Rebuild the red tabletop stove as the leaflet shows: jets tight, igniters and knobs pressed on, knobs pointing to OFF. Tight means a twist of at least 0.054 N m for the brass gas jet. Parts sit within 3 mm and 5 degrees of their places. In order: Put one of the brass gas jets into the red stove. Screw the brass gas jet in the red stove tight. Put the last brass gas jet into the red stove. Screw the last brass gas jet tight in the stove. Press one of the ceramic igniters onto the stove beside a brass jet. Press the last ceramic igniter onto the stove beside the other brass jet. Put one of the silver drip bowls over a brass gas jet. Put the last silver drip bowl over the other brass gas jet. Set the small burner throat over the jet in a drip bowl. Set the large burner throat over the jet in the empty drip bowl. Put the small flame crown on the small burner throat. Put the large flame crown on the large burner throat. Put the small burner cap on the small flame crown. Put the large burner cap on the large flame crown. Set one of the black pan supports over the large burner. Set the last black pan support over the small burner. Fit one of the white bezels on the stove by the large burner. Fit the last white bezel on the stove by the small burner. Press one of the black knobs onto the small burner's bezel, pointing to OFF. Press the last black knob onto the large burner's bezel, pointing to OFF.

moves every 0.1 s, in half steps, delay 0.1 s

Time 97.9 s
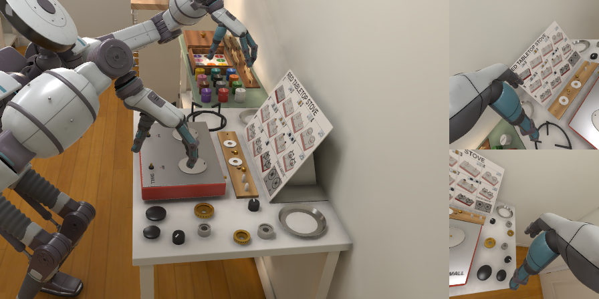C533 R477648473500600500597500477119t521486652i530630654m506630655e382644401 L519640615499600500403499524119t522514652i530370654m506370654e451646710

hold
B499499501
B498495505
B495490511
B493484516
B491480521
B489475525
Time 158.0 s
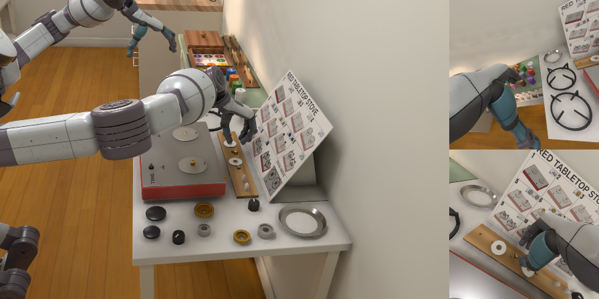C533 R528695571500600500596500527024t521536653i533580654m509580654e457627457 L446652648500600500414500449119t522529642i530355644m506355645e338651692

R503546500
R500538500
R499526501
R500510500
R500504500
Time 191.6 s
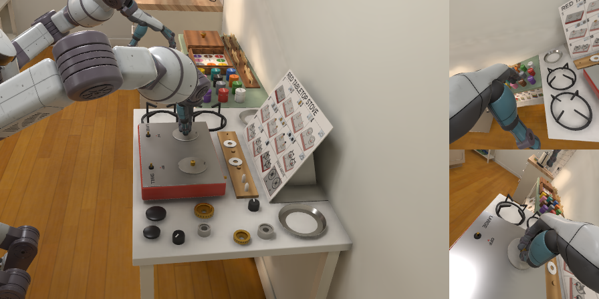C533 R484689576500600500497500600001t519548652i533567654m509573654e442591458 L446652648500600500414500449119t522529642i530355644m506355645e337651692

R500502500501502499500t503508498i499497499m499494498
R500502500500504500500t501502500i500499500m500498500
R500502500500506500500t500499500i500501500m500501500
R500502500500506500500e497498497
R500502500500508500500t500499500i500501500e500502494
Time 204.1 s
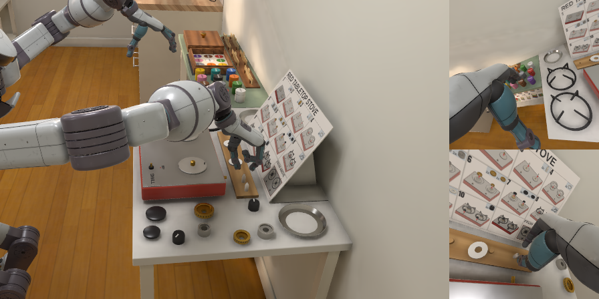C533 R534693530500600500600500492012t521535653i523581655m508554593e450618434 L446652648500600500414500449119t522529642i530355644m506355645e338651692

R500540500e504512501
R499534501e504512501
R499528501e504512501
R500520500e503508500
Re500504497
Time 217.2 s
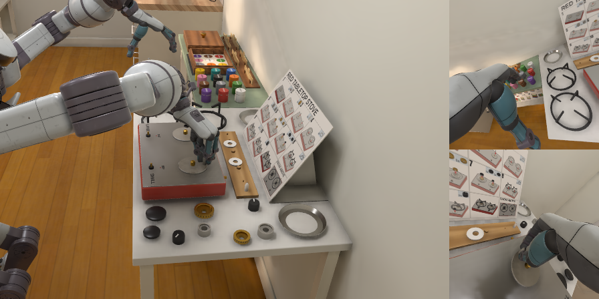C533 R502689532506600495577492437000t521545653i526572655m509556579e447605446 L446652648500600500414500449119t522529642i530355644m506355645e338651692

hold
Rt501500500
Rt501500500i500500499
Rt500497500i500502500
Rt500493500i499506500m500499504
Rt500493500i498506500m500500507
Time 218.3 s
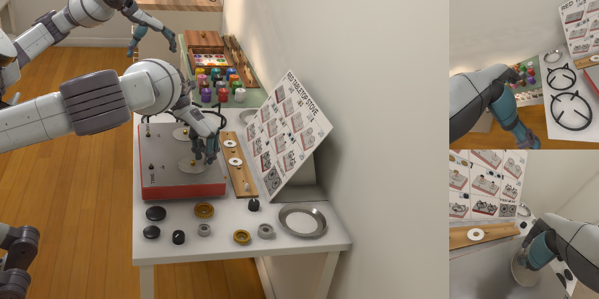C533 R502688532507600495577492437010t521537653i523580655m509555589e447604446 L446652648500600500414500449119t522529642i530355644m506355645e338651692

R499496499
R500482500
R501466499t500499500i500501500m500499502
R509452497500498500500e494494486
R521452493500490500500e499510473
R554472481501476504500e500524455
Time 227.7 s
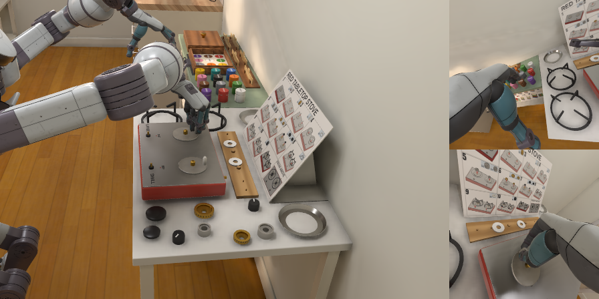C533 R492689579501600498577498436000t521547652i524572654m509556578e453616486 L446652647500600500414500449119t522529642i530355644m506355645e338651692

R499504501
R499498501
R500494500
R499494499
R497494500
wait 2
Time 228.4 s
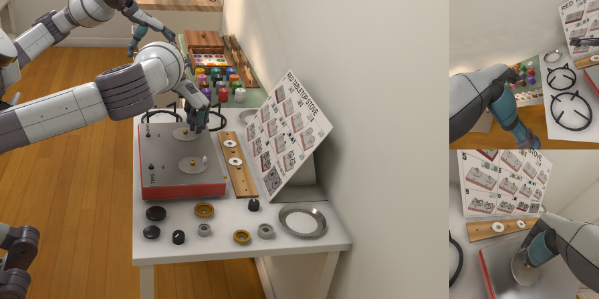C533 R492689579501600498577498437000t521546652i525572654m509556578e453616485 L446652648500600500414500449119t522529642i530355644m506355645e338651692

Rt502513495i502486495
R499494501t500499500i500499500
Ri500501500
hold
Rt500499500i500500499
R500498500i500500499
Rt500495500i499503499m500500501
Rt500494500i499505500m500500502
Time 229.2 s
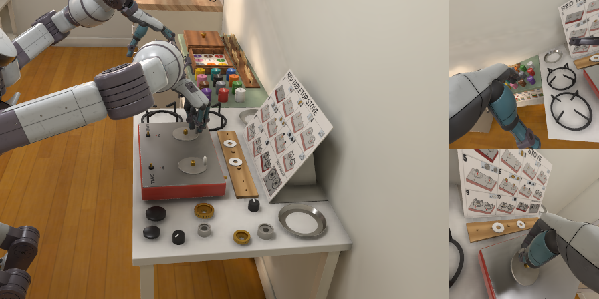C533 R492688579501600498577498437001t521544652i524575654m509556578e453616486 L446652648500600500414500449119t522529642i530355644m506355645e338651692

Rt500494501m500499505
Ri500502501m500498510
Rm500499505
Rt501499500m500498506
R500490500m500499504
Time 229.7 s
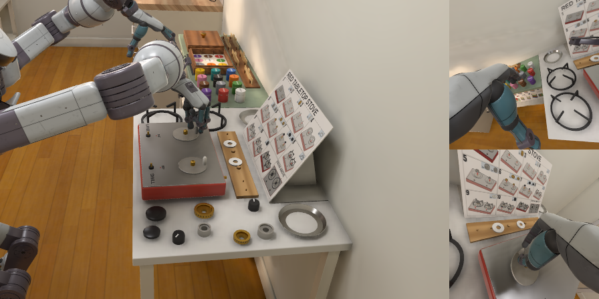C533 R492688579501600498577498437010t521537653i524580655m509554587e453616486 L446652648500600500414500449119t522529642i530355644m506355645e338651692

R500476500m500499504
R500462500m500501503
R500454500
R501442499m500501502
R501432499
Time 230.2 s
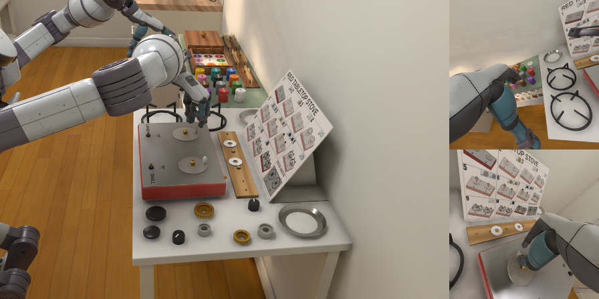C533 R492680579501600498577498437010t521537653i524580655m509554592e451611485 L446652648500600500414500449119t522529642i530355644m506355645e338651692

R500436500
R500452500e487472504
R500474500
R500488500
hold
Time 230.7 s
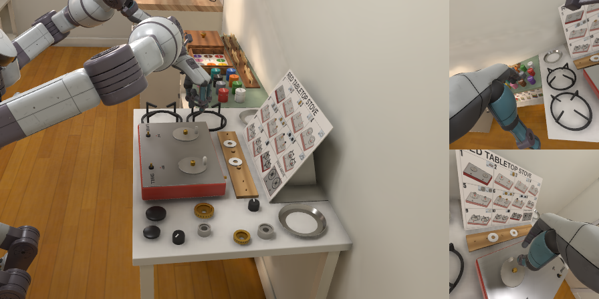C533 R492667579501600498577498437010t521537653i524580655m509554593e449605485 L446652648500600500414500449119t522529642i530355644m506355645e338651692

hold
hold
Rt500497501i499504500m500500501
Rt499479503i499518500m499504512
Rt497453499i499554491m497534540
Rt498435485i501568479m496573542
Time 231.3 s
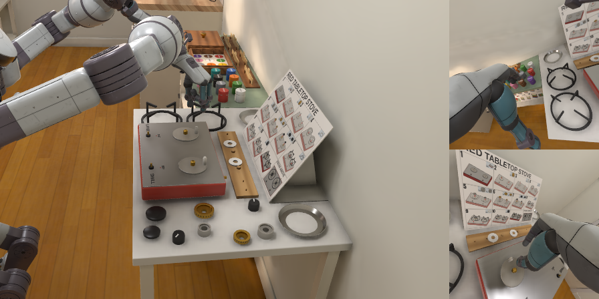C533 R492667579501600498577498437029t521524656i523592655m508556602e449605485 L446652648500600500414500449119t522529642i530355644m506355645e338651692

Rt500443476i503555477m497593523
Rt499466479i507525486m500567501
Rt502484487i506511493
Ri504505497m501514494
hold
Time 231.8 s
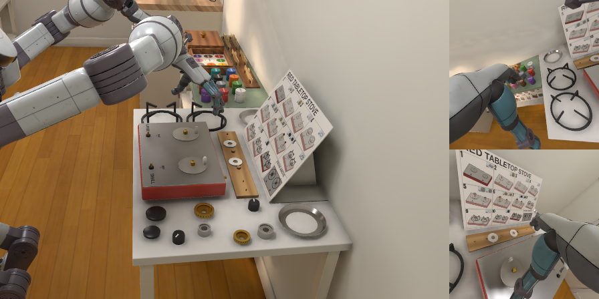C533 R492667579501600498577498437119t520457632i529658632m505653635e449605485 L446652648500600500414500449119t522529642i530355644m506355645e338651692

Rt501499499
R503494494t500504502i500495504m500497504
R510480485500498500500t500507506i500492508m500492508
R526474463500492500500t500510509i500489510m500489510
R540480438499486501500t500511509i500489509m500489509
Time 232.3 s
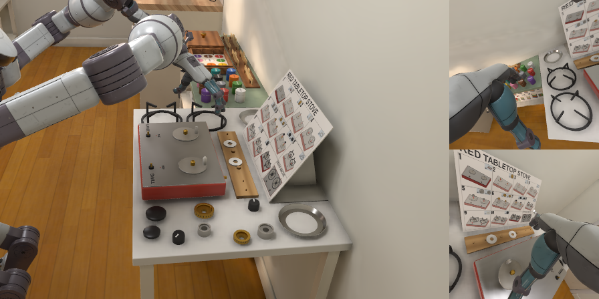C533 R494665576501600498578498438119t521460634i530654637m506654638e449605483 L446653648500600500414500449119t522529642i530355644m506355645e338651692

R552492418499482501500t500506505i500494504m500495504
R559504411500480500500t500501502i500496503m500496503
R562512411500480500500t500499500
R560516413499482501500t500500499
R560518413499482501500t500502500e498516415
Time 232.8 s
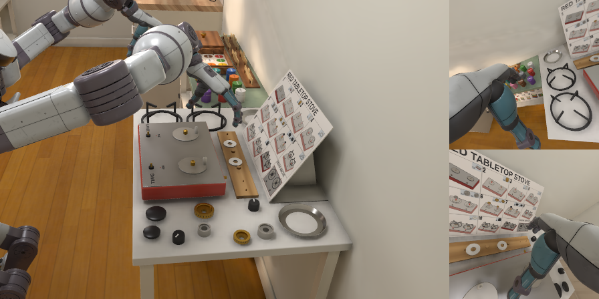C533 R510665552500600497588498453119t522468641i530645644m506645645e450607457 L446652647500600500414500449119t522529642i530355644m506355645e338651692

R560522416500480500500t500502501e495518415
R562524414499480499500t500501501
R562526414499482499500
R562526417500482500500t500501500
R563528419500482500500
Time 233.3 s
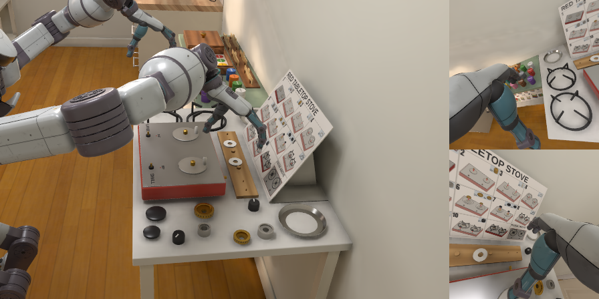C533 R526671530500600495595498470119t522471643i530644644m506645645e449613436 L446652648500600500414500449119t522529642i530355644m506355645e338651692

R564530420500480500500
R564532420500480500500e489530440
R566532421499482499500
R569532424499482499500
R570536426500482500500
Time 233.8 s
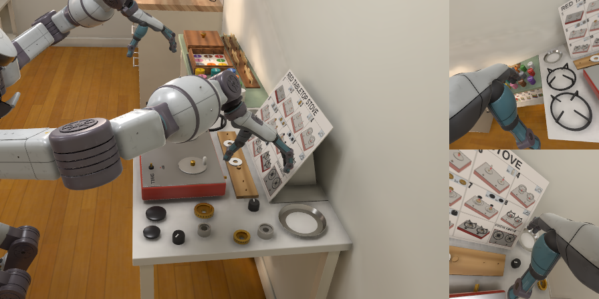C533 R544679509501600494599498488119t522471642i530644644m506645645e447622422 L446652648500600500414500449119t522529642i530355644m506355645e338651692

R571536427500482500500
R574540433499482499500
R577542438500482497500
R578544451500484497500
R578544468499486499500e520534526
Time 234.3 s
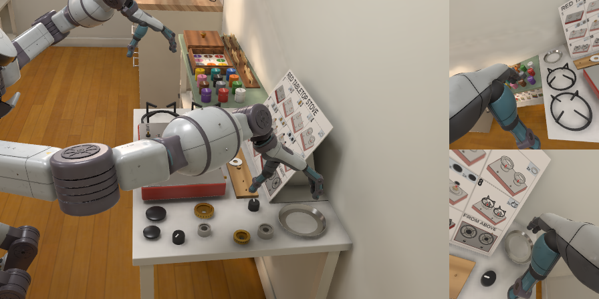C533 R564690491502600493600499504119t522471642i530644644m506645645e448633418 L446652647500600500414500449119t522529642i530355644m506355645e338651692

R568540489499490499500e521524538
R547528505501494499500
R525516512
R513504507500500497500
hold
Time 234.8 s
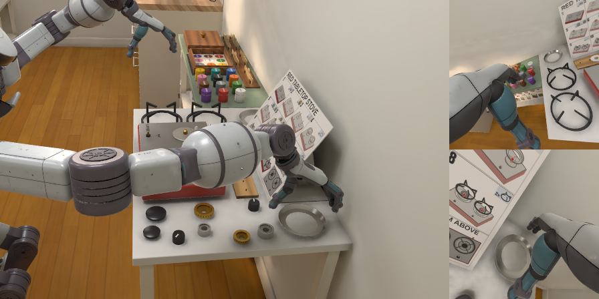C533 R575696490502600493600499510119t522471642i530644644m506645645e452637426 L446652648500600500414500449119t522529642i530355644m506355645e337651692

hold
hold
hold
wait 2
R501516501
R501536501
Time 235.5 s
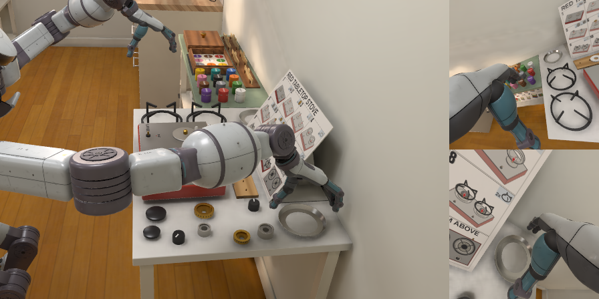C533 R575697490503600493600498509119t522471642i530644644m506645645e452638426 L446652648500600500414500449119t522529642i530355644m506355645e337651692

R501548501
R501544501t500502501i500498501m500499501
R500534500t500504503i500499500m501500500
R499524501t500504501i500497501m500499500
R500510500t500500501i500500501m500499501
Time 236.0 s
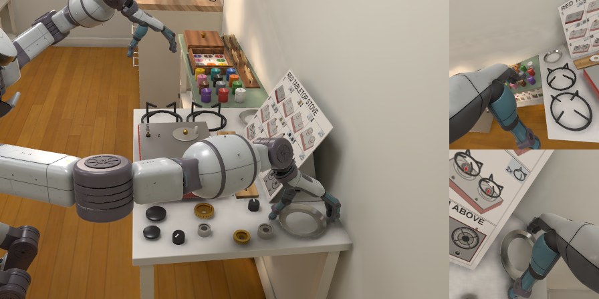C533 R575708491502600493600498509119t522474644i530643645m506644645e453642426 L446652648500600500414500449119t522529642i530355644m506355645e337651692

Rt500501501i500502499m499500500
R500500500t500502501i500499500m500499500
Rt500499500i500498501m500499501
Rt500502502i500496503m500496504
Rt500503502
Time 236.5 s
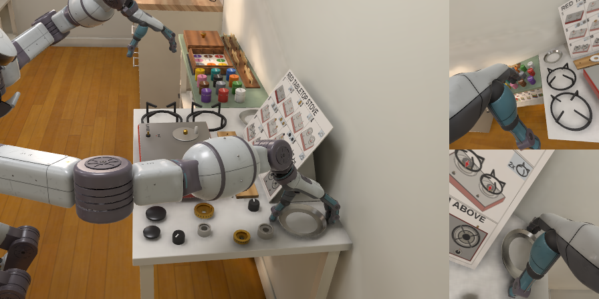C533 R575708491503600493600498509119t521474645i530641646m506643647e453643426 L446652648500600500414500449119t522529642i530355644m506355645e337651692

Ri500496503m500495503
Ri500496503m500494503
Rt500501501i500495503m500494503
Rt500502502i500494503m500495503
Rt500503502i500494503m500494503
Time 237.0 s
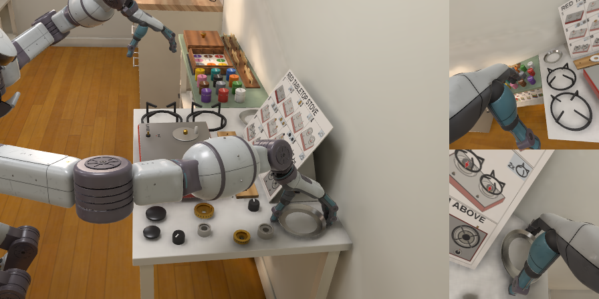C533 R575708491503600493600498509119t521478647i529636650m506636652e453642426 L446652648500600500414500449119t522529642i530355644m506355645e337651692

Ri501500500m500494503
Rt500501500m500493502
Rt500505501i500496501m500497500
Rt500510503i499492503m500496500
Rt500515504i499490503m500494500
hold
Ri500490503
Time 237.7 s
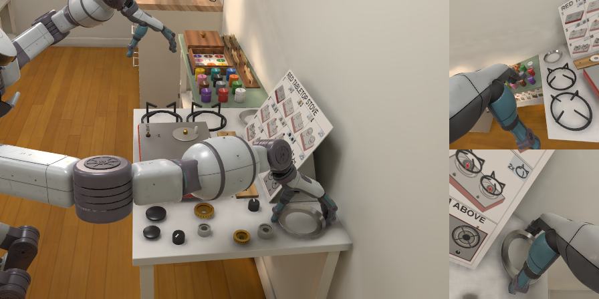C533 R575708491503600493600498510119t522481649i530634651m505634653e453642426 L446652648500600500414500449119t522529642i530355644m506355645e337651692

Rm501493501
R500500500
R501492499
R497484497
R490476493
R473468490
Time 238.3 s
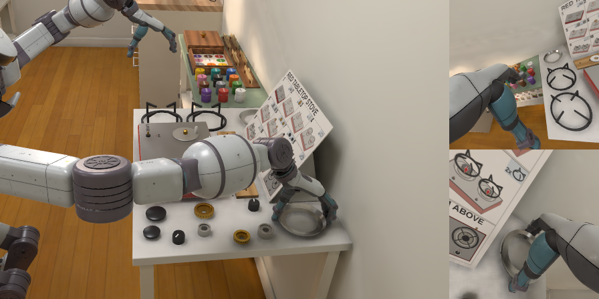C533 R575706490503600493600498509119t522482649i531635651m506635653e453642426 L446653648500600500414500449119t522529642i530355644m506355645e337651692

R451460487
R432452491t498511503
R419450503e465464445
R412454519e468460456
R409458530
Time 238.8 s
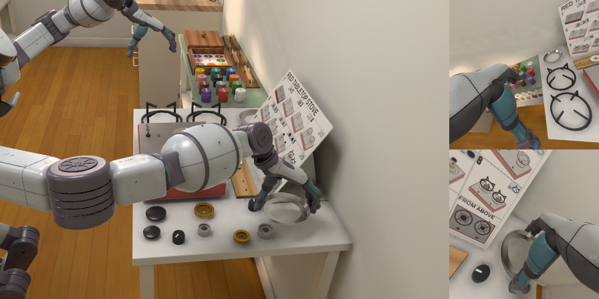C533 R556693490504600493600497509119t521481649i531634651m506634653e444633411 L446652647500600500414500449119t522529642i530355644m506355645e338651692

R411462537
R413464543
R412470547
R413472552
R413476554e494474503
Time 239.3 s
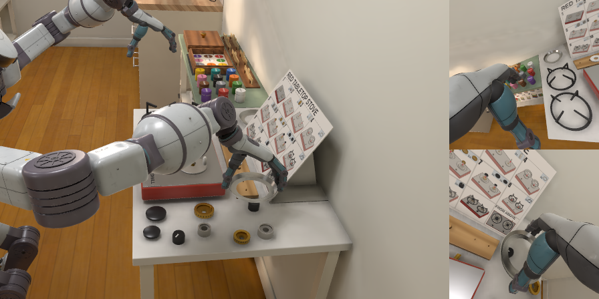C533 R535685500504600493600497509119t521481649i531634651m506634653e440628406 L446652647500600500414500449119t522529642i530355644m506355645e338651692

R416478557e497472508
R416478560e500472514
R416482560e504476521
R417484561e505476523
R417486564501500501500e508478528
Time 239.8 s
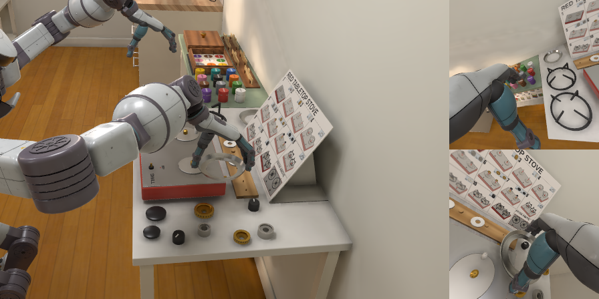C533 R513680515503600493600497509119t521481649i531634651m506634653e439621408 L446652648500600500414500449119t522529642i530355644m506355645e338651692

R422492563e510476533
R427498560
R442502549t501512503i499491503
R460510534
R480510517
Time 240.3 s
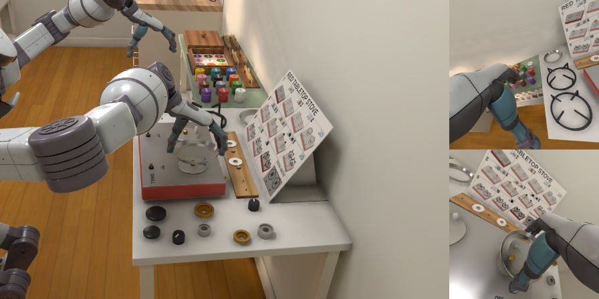C533 R495679530503600493600497509119t521481649i530634651m506634653e442616416 L446652648500600500414500449119t522529642i530355644m506355645e338651692

R491506506
hold
hold
hold
Rt498511503m500492502
hold
